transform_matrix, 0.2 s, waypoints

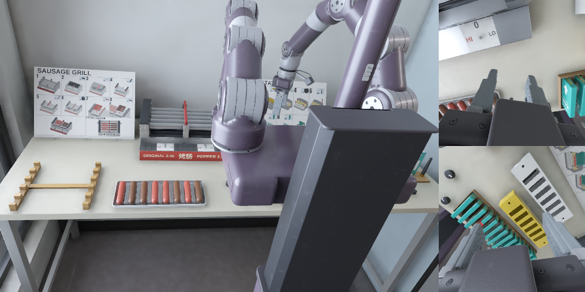R 475 -68 1100, 0 1 -100, 87 -50 -1, 94. L 458 146 966, 2 0 -100, -41 -91 -1, 46. Base. Camera -608 362 1610, 83 -16 -53, -13 -99 10
right matrix: 0.500 0.866 -0.004 0.475 0.866 -0.500 0.009 -0.068 0.005 -0.008 -1.000 1.100; gripper: 0.094
left matrix: 0.912 -0.410 0.015 0.458 -0.411 -0.912 0.001 0.146 0.013 -0.007 -1.000 0.966; gripper: 0.046
base: 0.000 0.000 0.000

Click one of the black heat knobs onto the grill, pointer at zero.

right matrix: 0.500 0.866 -0.002 0.478 0.866 -0.500 0.002 -0.076 0.001 -0.003 -1.000 1.100
left matrix: 0.837 -0.548 0.006 0.422 -0.548 -0.837 -0.006 0.137 0.008 0.002 -1.000 0.945
